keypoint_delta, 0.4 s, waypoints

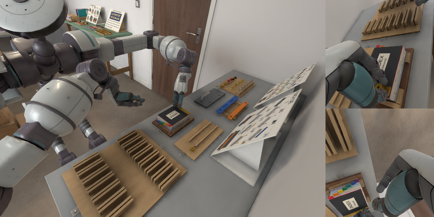R -86 441 605, 92 33 19, -38 83 41, 4, tips 21 41 153, 24 76 154, 9 54 93. L 113 509 704, 1 100 0, 11 0 99, 9, tips 22 -41 153, 33 -68 154, 9 -74 154. Base. Camera 584, 4 62 79, 100 -6 0

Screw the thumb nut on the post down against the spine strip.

R501500500501497498497504502t500500500i500500500m500500500 L504500501509500482485500514t500491497i499506498m500504498 B500500500
